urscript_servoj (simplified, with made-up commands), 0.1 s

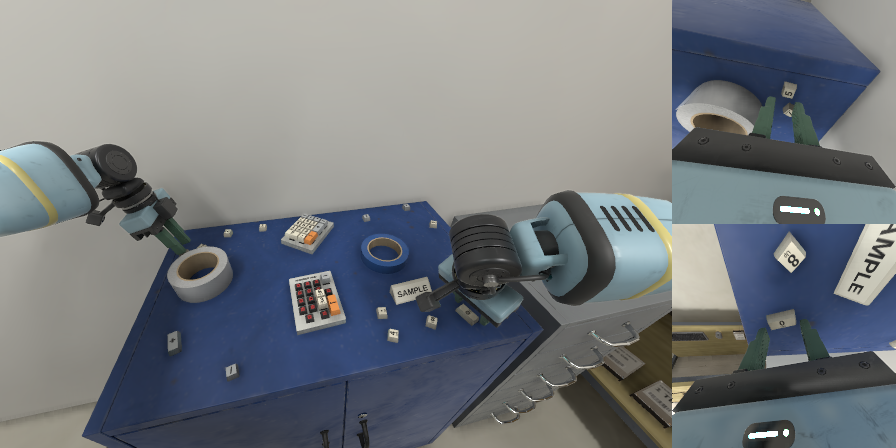R joints 126 52 -109 126 -107 96 -40, 437 -293 26, 18 -37 -91, 91 41 1, 44. L joints 123 33 -111 49 122 -77 103, 661 307 40, 2 -28 -96, 100 5 0, 25. Torso joints 417. Base. Camera 195 -9 437, 78 -8 -62, -11 -99 0
right: servoj([2.2070, 0.9049, -1.9034, 2.2064, -1.8614, 1.6695, -0.6948])
right: rq_move(152)
left: servoj([2.1508, 0.5765, -1.9447, 0.8578, 2.1343, -1.3420, 1.8055])
left: rq_move(197)
set_torso([0.417])
set_base([0.000, 0.000, 0.0000])

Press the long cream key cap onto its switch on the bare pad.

right: servoj([2.1973, 0.9012, -1.9071, 2.2045, -1.8719, 1.6631, -0.6899])
left: servoj([2.1505, 0.5763, -1.9446, 0.8570, 2.1346, -1.3424, 1.8049])
